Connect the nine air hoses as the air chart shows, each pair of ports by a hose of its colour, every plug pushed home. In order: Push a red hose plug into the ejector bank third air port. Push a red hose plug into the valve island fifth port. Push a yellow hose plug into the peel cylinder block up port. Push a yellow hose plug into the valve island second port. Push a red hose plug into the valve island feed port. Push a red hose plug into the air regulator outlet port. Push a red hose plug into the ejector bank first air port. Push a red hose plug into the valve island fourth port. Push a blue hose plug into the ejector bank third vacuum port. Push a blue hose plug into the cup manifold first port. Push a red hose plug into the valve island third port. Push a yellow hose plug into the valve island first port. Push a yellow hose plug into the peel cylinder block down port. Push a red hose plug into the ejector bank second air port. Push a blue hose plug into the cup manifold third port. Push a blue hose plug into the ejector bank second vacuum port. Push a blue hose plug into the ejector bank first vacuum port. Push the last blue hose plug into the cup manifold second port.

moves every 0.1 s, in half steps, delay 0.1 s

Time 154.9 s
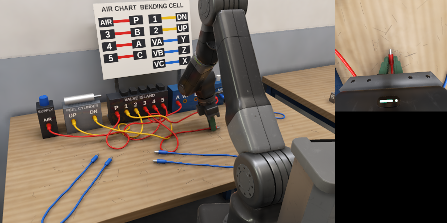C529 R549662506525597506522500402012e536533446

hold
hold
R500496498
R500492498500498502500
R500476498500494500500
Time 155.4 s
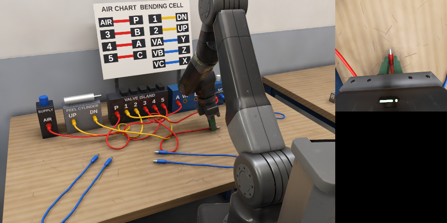C529 R549662506525597506522500402012e536533446

R502456500500486500500
R500432502500460500500
R499418506500432500500
R495426519500418500500
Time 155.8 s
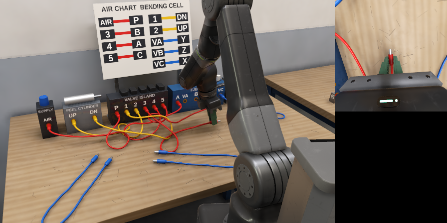C529 R549648507522597514551501414012e539524437

R490448536500414500500
R486470557500412500500
R482484570500412500500
R479498575500412500500
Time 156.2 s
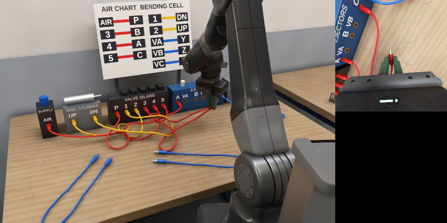C529 R547641517511597523589501455012e542523436

R477510573500412500500
R477526563500414500500
R477536553502420500500
R480536544502444500500
